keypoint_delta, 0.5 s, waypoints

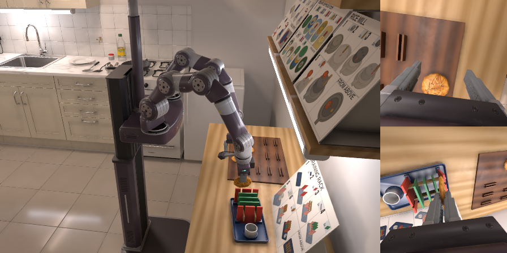R 229 819 1094, 11 96 25, 3 -26 97, 10. L 249 925 1434, 3 96 -29, -98 9 17, 94. Base. Camera 998, 0 46 89, 100 0 0

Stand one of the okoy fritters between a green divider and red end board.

R536488452473501443474517436 L529515520491501567493521571 B500500500
